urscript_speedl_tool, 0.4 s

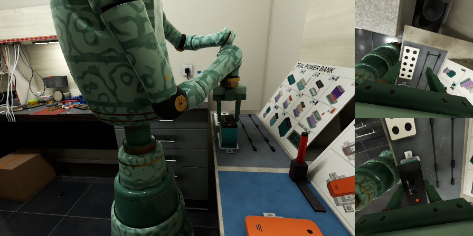R 175 242 650, 0 100 -1, 99 -1 -13, 51. L 227 161 932, 0 100 0, 99 0 -13, 64. Base. Camera 338, -2 33 94, 100 6 0

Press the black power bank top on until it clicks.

speedl(in_tool([0.001, 0.001, 0.017, 0.00, 0.00, 0.00]), a=5) # right
rq_move(157) # right
speedl(in_tool([0.000, 0.000, 0.000, 0.00, 0.00, 0.00]), a=5) # left
rq_move(107) # left
set_base([0.000, 0.000, 0.000])
